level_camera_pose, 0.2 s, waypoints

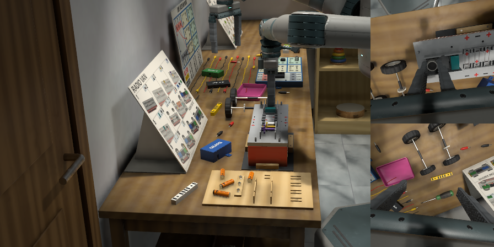R 132 502 2117, 0 100 0, -70 0 -71, 128. L 269 647 1849, 0 100 0, -18 0 -98, 24. Base. Camera 760, -2 36 93, 100 6 0
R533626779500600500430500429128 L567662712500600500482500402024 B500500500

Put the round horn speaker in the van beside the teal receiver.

R533625779 L567663712500600500482500402001
